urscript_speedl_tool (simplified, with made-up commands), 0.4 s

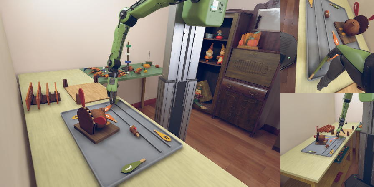R -147 435 990, -2 94 35, -4 35 -94, 96, tips 15 -11 123, 23 99 126, 6 104 125, -10 40 66. Base. Camera 495, 2 37 93, 100 -6 0

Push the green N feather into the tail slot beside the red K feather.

speedl(in_tool([0.002, 0.008, 0.001, -0.01, -0.02, -0.01]), a=5)
rq_move(7)
set_thumb([0.000, 0.000, 0.000])
set_index([0.003, 0.001, -0.002])
set_middle([0.000, 0.000, 0.000])
set_ring([0.000, 0.000, 0.000])
set_base([0.000, 0.000, 0.000])
